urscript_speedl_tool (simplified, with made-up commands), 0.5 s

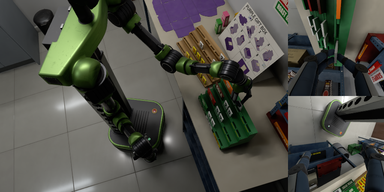R -162 1285 312, -8 87 49, -37 -48 79, 126, tips 0 -75 146, 12 74 147, -12 74 147. L 326 1115 481, 5 93 -36, 98 2 20, 1, tips 0 8 145, 12 -10 147, -12 -9 147. Base. Camera 2210, -13 89 44, 99 15 0

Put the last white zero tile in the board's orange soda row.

right: speedl(in_tool([0.000, 0.000, 0.000, 0.00, 0.00, 0.00]), a=5)
right: rq_move(0)
right: set_thumb([0.000, 0.000, 0.000])
right: set_index([0.000, 0.000, 0.000])
right: set_middle([0.000, 0.000, 0.000])
left: speedl(in_tool([0.002, 0.000, 0.028, -0.01, 0.17, 0.00]), a=5)
left: rq_move(255)
left: set_thumb([0.000, 0.000, 0.000])
left: set_index([0.000, 0.000, 0.000])
left: set_middle([0.000, 0.000, 0.000])
set_base([0.000, 0.000, 0.000])
